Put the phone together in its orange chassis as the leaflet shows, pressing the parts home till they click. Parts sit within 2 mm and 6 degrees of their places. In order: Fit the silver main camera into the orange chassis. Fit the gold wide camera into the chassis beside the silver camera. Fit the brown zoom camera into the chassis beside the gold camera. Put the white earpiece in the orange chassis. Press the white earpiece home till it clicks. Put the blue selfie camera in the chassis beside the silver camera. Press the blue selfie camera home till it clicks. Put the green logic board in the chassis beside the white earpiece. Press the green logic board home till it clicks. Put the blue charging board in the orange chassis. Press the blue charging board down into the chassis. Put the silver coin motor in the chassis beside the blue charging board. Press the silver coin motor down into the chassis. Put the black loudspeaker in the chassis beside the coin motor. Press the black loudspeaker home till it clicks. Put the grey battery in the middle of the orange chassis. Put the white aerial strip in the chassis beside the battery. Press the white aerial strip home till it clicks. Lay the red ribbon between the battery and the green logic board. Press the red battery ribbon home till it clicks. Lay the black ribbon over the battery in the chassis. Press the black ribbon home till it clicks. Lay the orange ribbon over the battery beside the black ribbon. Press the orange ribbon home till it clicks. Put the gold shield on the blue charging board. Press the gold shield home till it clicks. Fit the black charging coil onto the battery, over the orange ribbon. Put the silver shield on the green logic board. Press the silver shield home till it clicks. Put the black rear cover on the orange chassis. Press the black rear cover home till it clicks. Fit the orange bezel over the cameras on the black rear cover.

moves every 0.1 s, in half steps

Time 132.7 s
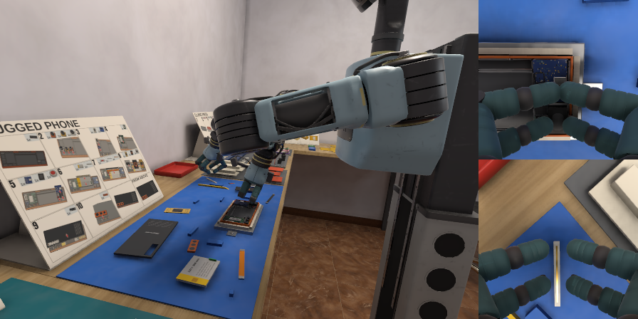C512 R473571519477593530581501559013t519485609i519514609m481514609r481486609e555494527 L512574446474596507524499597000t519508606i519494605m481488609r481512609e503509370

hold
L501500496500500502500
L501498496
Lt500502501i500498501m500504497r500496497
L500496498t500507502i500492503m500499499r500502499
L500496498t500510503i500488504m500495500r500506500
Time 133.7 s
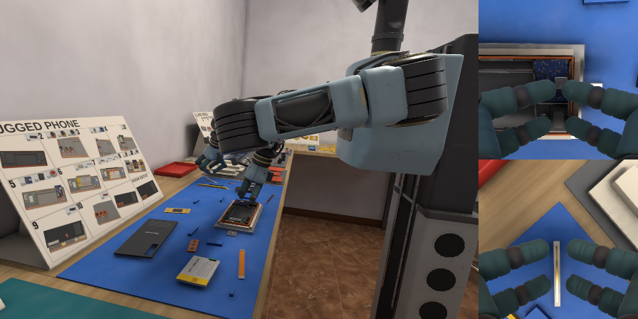C512 R473571519477593530581501559013t519485609i519514609m481514609r481486609e555494527 L512573446473596507524500597004t519510609i519490609m481486609r481514609e503509370

L501496494500498500500t500495500i500505500
Lt500495500r500501500
L501500496t500499499i500502498m500504498r500496498
L501504496t500497497i500506495m500509496r500491496
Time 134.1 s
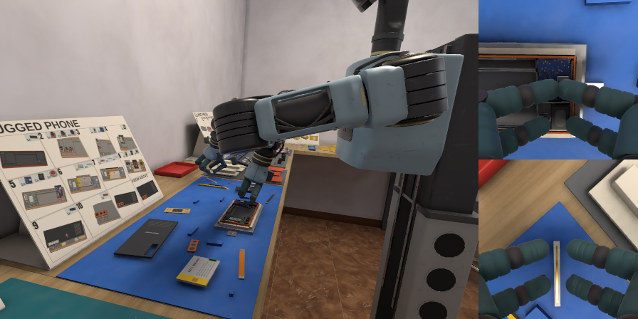C512 R473571519477593530581501559013t519485609i519514609m481514609r481486609e555494527 L512573445473596507523500597000t519506610i519493610m481486609r481514609e503509370

L503508496t500495494i500509492m500512493r500488493
L503514496t500494495
L502518498i500509494m500506497r500494497
hold
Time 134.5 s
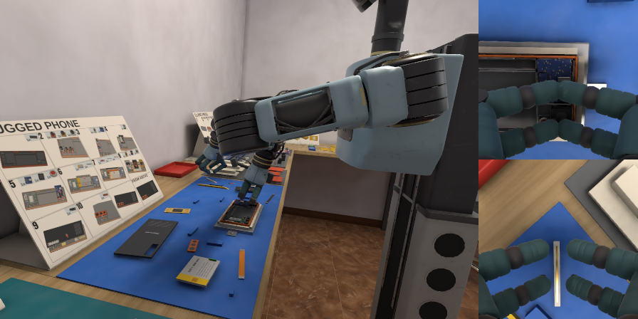C512 R473571519477593530581501559013t519485609i519514609m481514609r481486609e555494527 L512574445473596507523500597000t519506608i519495608m481494605r481506605e503510370

L502508498
hold
hold
hold
